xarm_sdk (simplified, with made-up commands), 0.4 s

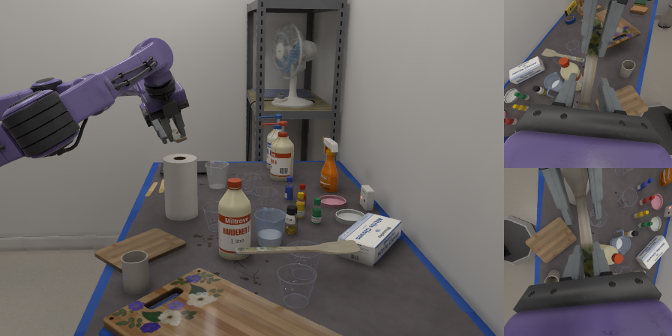R 551 -226 1132, 36 27 -89, 93 -20 31, 21. L 573 -158 1113, 0 -84 -54, -93 20 -31, 42. Camera 97 -1255 1391, 53 79 -30, 84 -55 1
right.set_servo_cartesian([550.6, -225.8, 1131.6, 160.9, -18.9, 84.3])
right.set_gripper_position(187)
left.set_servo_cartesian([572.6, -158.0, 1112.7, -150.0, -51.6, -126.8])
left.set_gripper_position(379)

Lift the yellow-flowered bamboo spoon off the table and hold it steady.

right.set_servo_cartesian([550.5, -225.7, 1131.8, 160.9, -19.0, 84.3])
right.set_gripper_position(1)
left.set_servo_cartesian([572.7, -158.7, 1112.0, -149.9, -51.6, -127.3])
left.set_gripper_position(17)
